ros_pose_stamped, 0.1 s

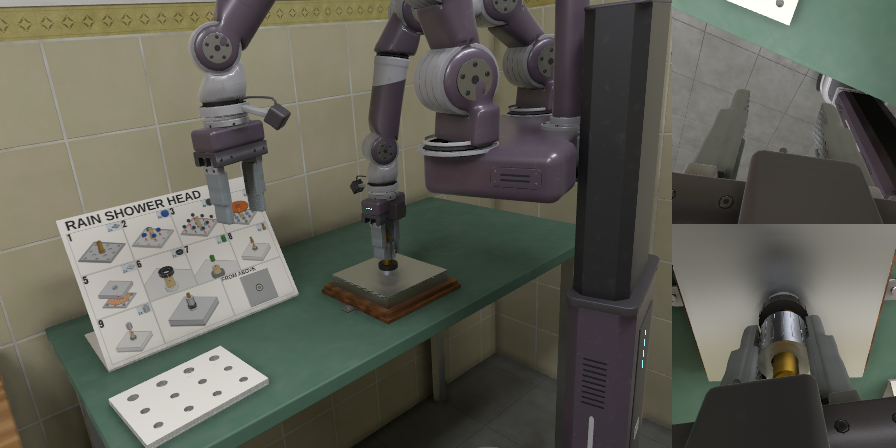R 284 88 97, 1 0 -100, 9 100 0, 34. L 261 492 311, 0 -1 -100, -1 -100 1, 52. Base. Camera -315 974 510, 61 -73 -31, -79 -61 -10
right_pose: {position: {x: 0.2840, y: 0.0878, z: 0.0971}, orientation: {x: 0.043, y: 0.999, z: 0.002, w: 0.003}}
right_gripper: {position: 0.0341}
left_pose: {position: {x: 0.2608, y: 0.4920, z: 0.3113}, orientation: {x: 1.000, y: -0.004, z: 0.001, w: 0.006}}
left_gripper: {position: 0.0523}
base: {forward: 0.0000, left: 0.0000, turn_left: 0.000}

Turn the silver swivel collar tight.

right_pose: {position: {x: 0.2828, y: 0.0880, z: 0.0953}, orientation: {x: 0.292, y: 0.956, z: 0.006, w: 0.000}}
right_gripper: {position: 0.0242}
left_pose: {position: {x: 0.2613, y: 0.4919, z: 0.3113}, orientation: {x: 1.000, y: -0.004, z: 0.000, w: 0.005}}
base: {forward: 0.0001, left: 0.0000, turn_left: 0.000}
